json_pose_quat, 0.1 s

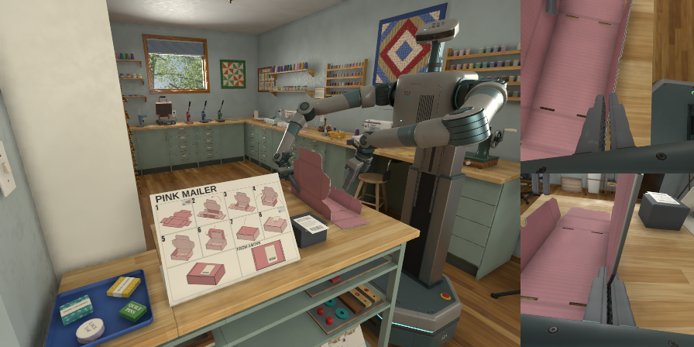R 617 -227 49, 7 90 -42, 100 -9 -1, 2. L 479 -46 107, 1 -41 -91, -97 -24 10, 7. Base. Camera 1344 823 544, -41 -86 -30, -90 44 -1
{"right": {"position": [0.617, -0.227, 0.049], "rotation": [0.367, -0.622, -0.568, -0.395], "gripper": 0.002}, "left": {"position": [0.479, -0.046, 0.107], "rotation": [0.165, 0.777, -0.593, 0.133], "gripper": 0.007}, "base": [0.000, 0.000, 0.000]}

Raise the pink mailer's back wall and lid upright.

{"right": {"position": [0.616, -0.231, 0.048], "rotation": [0.367, -0.619, -0.575, -0.391], "gripper": 0.000}, "left": {"position": [0.454, -0.013, 0.105], "rotation": [0.141, 0.876, -0.452, 0.094], "gripper": 0.000}}
